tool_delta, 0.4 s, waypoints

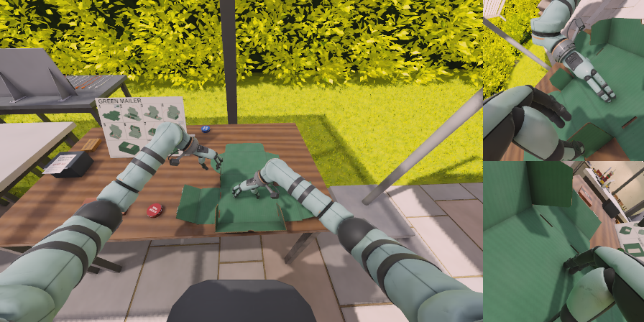R 20 607 368, -3 100 1, -100 -3 7, 81, tips 13 -11 102, 18 89 104, 4 90 105. L -119 487 428, 6 100 4, -99 6 -13, 30, tips 12 -18 104, 18 -60 105, 3 -60 106. Base. Head 0 42. Camera 620, 0 72 69, 100 0 0

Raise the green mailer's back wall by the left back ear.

R501498512502501500491t499505501i500500500m501493502 L469479527500495506501t500500500i500500500m500500500 B500500500 E499500
